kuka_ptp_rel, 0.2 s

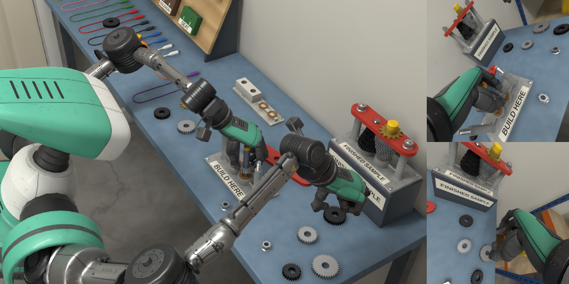R joints -19 134 66 78 95 -74 37, 707 -282 134, -1 0 -100, 99 -13 -1, 24, tips 17 20 107, 16 74 107, 6 44 74, -10 40 66, -21 39 60. L joints 140 27 -89 101 79 -73 56, 602 -40 62, 4 -3 -100, -92 38 -5, 22, tips 14 -27 125, 21 -64 126, 4 -65 125, -12 -59 122, -27 -61 109. Torso joints 27. Base. Camera 230 -916 1001, 23 70 -67, 95 -31 1

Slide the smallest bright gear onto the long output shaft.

R: PTP_REL {A1 -0.04, A2 0.05, A3 0.00, A4 -0.09, A5 0.02, A6 0.02, A7 -0.04}
R: GRIP(24.0)
L: PTP_REL {A1 -0.48, A2 0.21, A3 -0.38, A4 0.54, A5 -0.65, A6 0.42, A7 0.43}
L: GRIP(7.6)
